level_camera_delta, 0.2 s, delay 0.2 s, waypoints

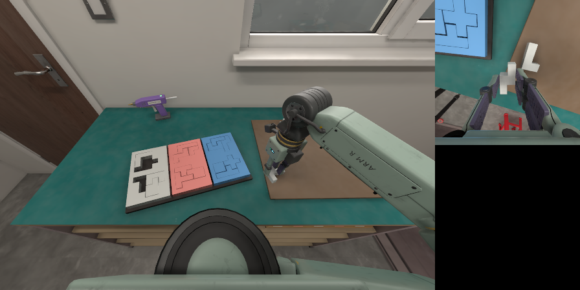R 185 426 250, 1 100 -1, 93 0 37, 31. Base. Head 0 50. Camera 517, 0 77 64, 100 0 0

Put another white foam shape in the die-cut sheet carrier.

R394497549498458498499 B500500500 E501500
